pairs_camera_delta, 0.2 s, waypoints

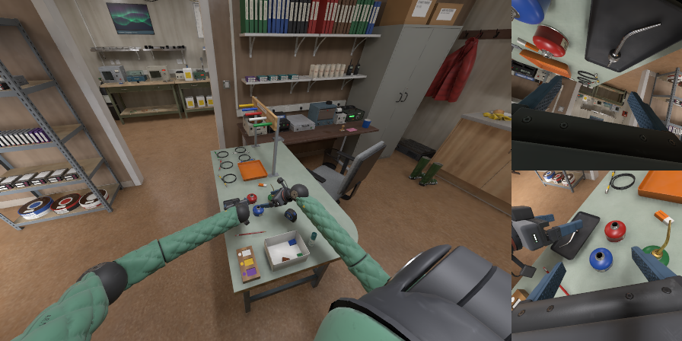R 68 161 963, -66 26 70, 54 -49 69, 110. L -118 191 1007, -23 -5 97, -93 30 -20, 110. Camera 857, 0 -80 -60

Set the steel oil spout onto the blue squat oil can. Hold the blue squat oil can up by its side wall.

R: position x=-13 y=+32 z=+30 rotation rx=-0.4 ry=+1.2 rz=-2.3 | L: position x=-7 y=+16 z=+6 rotation rx=-3.8 ry=-4.1 rz=+2.1
